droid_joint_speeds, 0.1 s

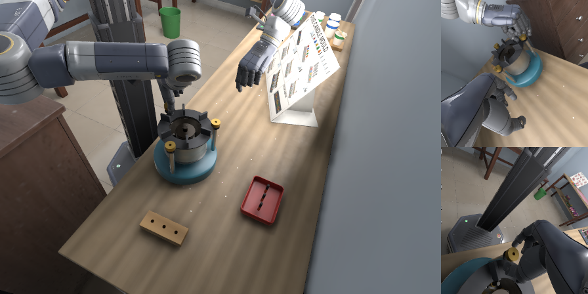R joints 15 86 -92 83 122 -95 -100, 342 -13 171, 0 0 -100, -99 17 0, 19, tips 15 23 124, 15 71 126, 7 43 74, -10 40 66, -21 39 60. L joints 80 90 -92 109 118 -64 -53, 385 234 191, 0 0 -100, -26 97 0, 21, tips 15 -22 125, 15 -72 125, 7 -43 74, -10 -40 66, -21 -39 60. Torso joints 590. Base. Camera 847 -221 649, -48 41 -77, 55 83 10

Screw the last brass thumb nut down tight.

[0.01, -0.01, 0.00, 0.01, -0.01, 0.00, 0.00, 0.82, 0.000, 0.026, 0.000, 0.000, -0.029, -0.005, 0.000, 0.000, 0.000, 0.000, 0.000, 0.000, 0.000, 0.000, 0.000, 0.00, 0.00, 0.00, 0.00, 0.00, 0.00, 0.00, 0.78, 0.000, 0.000, 0.000, 0.000, 0.000, 0.000, 0.000, 0.000, 0.000, 0.000, 0.000, 0.000, 0.000, 0.000, 0.000, 0.000, 0.000, 0.000, 0.00]
